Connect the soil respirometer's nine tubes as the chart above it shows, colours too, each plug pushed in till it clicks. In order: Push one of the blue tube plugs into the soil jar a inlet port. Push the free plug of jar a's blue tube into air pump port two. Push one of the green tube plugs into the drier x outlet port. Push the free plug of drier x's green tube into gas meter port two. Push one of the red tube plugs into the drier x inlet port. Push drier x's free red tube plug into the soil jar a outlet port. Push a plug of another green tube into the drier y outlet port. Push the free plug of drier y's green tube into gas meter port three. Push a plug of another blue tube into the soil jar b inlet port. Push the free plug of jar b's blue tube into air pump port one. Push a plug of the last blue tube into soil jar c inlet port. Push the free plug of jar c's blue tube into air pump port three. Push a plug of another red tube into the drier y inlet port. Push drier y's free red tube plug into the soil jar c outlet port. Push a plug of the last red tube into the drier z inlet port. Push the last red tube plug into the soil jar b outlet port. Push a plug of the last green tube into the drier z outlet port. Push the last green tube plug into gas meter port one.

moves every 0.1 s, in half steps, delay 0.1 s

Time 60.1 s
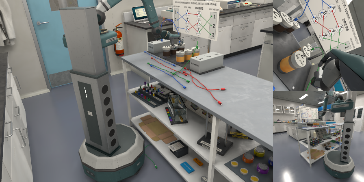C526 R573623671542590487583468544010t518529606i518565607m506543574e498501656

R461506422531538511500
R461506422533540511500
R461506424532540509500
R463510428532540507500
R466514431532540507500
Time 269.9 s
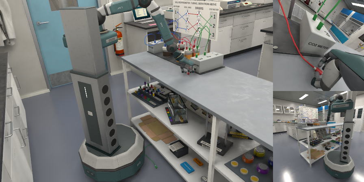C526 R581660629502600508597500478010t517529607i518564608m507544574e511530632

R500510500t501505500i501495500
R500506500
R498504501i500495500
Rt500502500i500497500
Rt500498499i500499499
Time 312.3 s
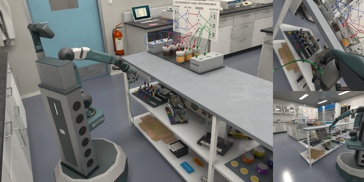C526 R481675642513598487573500569002t518534606i519557608m506545563e383594586

R498460501e502458499
R500456500e500458500
R500458500e500458500
R500458500e500458500
R501458502e503458501
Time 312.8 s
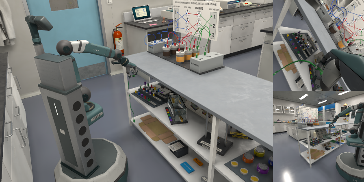C526 R481663642513598487573500569002t518534606i519557608m506545563e383582586

R500458500e503458501
R500458500e500458500
R500458500e500458500
R500460500e502458499
R500458500e500458500
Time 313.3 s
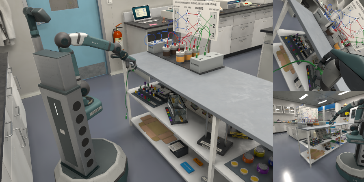C526 R481652642513598487573500569002t518534606i519557608m506545563e383571586

R500458500e500458500
R500456500e500458500
R500458500e500458500
R500456500e500458500
R500460500e502458499
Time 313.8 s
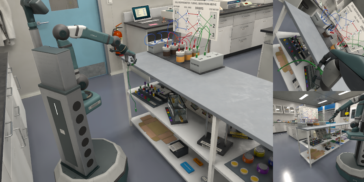C526 R481640642513598487573500569002t518534606i519557608m506545563e383559586

R500458500e500458500
R500458500e500458500
R501456502e500458500
R501458502e500458500
R498460501e500460500
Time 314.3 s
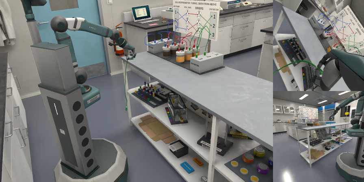C526 R481628642513598487573500569002t518534606i519557608m506545563e383548586

R498458501e500460500
R500460500e500460500
R500462500e503460501
R500460500e500460500
R500458500e500460500
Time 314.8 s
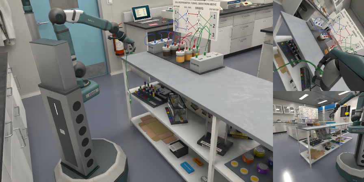C526 R481618642513598487573500569002t518534606i519557608m506545563e383537586

R500460500e500460500
R500460500e501460502
R500464500e503460501
R500468500e505458503
R500476500e505464503
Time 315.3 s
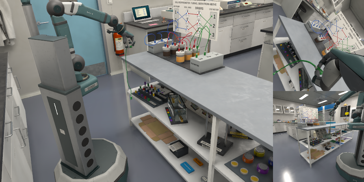C526 R481607642513598487573500569002t518534606i519557608m506545563e383526586

R500482500e503476501
R500488500e500490500
hold
hold
hold
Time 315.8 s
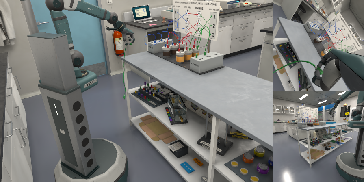C526 R481603642513598487573500569002t518534606i519557608m506545563e383520586

hold
R498494501e500494500
R498484501e500484500
R500474500e503474501
R500466500e503464501
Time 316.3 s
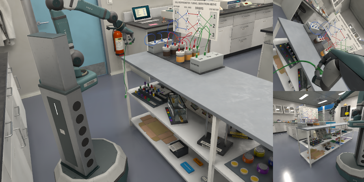C526 R480601642513598487573500569002t518534606i519557608m506545563e383518586

R500456500e500458500
R500448500e497458499
R500446500e497460499
R500454500e500460500
R500458500e500460500
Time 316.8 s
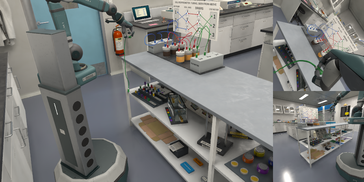C526 R481589642513598487573500569002t518534606i519557608m506545563e383508586

R500458500e500460500
R500460500e503458501
R500460500e503458501
R501458502e500458500
R500458500e500458500
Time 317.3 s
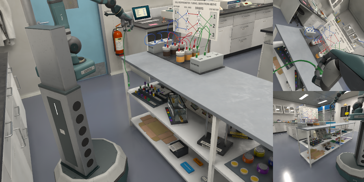C526 R481578642513598487573500569002t518534606i519557608m506545563e383496586

R500458500e500458500
R500458500e500458500
R500458500e500458500
R500458500e500458500
R500456500e500458500
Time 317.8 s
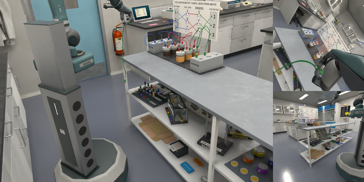C526 R481566642513598487573500569002t518534606i519557608m506545563e383485586

R500456500e500458500
R500458500e500458500
R500460500e503458501
R500460500e503458501
R500462500e503458501
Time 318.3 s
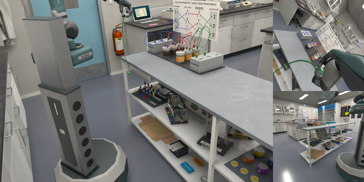C526 R481554642513598487573500569002t518534606i519557608m506545563e383473586

R498470501e505458503
R498480501e505470503
R501490502
hold
R500498500
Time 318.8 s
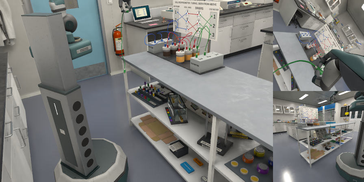C526 R481548642513598487573500569002t518534606i519557608m506545563e383465586

hold
hold
hold
hold
hold
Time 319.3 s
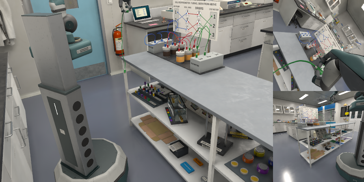C526 R481548642513598487573500569002t518534606i519557608m506545563e383465586

hold
hold
hold
hold
hold
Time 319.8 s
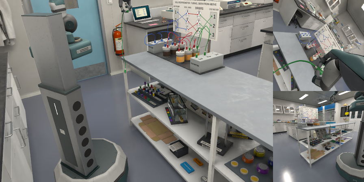C526 R481548642513598487573500569002t518534606i519557608m506545563e383465586

hold
R501498502
R503496503
R506492505501502502500
R508490506503504501500
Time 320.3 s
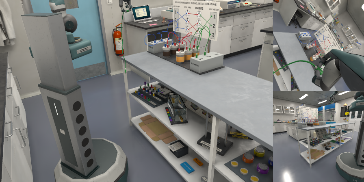C526 R481547643513598487573500569002t518534606i519557608m506545563e384465586

R514486510503504503500
R517482514503504503500
R519478519503504503500
R520476523505504503500
R522476531505504503500
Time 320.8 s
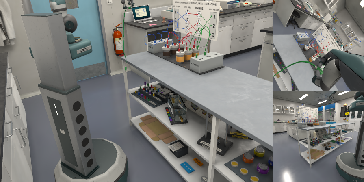C526 R485542647509599489576500566002t518534606i519557608m506545563e387465588

R524476536506504505500
R527474544506502505500
R525474551505500503500
R524474557505498503500
R524476562505498503500
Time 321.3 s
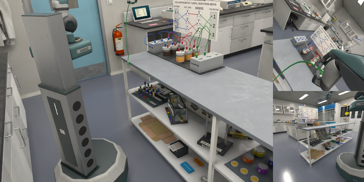C526 R492536658506600493577500564002t518534606i519557608m506545563e395464593

R520478569503496503500
R517482572503494503500
R513486575503492501500
R511488576503492501500t501504499i501495497
R510492579502490499500
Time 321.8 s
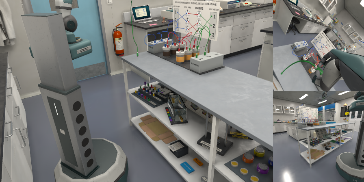C526 R497531677503600495573501568002t518534606i519557608m506545563e406466602

R507496582502490499500
R504500580502490499500
R505504576502490499500t501505498
R506510572500490500500t501504498
R506518565500492500500t501505498i501495497
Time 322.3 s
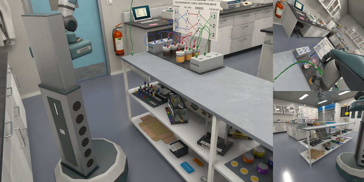C526 R499530698504600496567501574003t518533607i519557607m506545563e416471614

R505526555502494499500t500504498
R506530546502496499500
R506536534
R510542524t501504498
R512546513
